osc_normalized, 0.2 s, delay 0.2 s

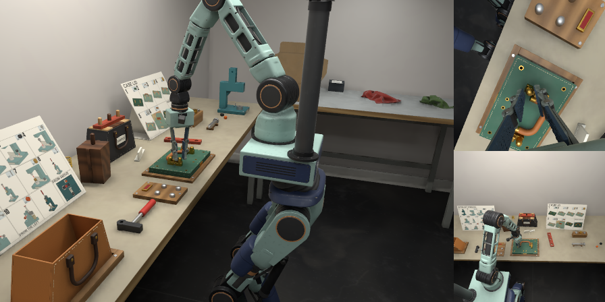R 417 -113 77, 0 0 -100, 71 70 0, 24. Base. Camera -178 1207 638, 27 -90 -35, -95 -30 4

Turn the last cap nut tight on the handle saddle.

[0.000, 0.000, 0.000, 0.012, -0.003, -0.003, 0.81, 0.000, 0.000, 0.000]
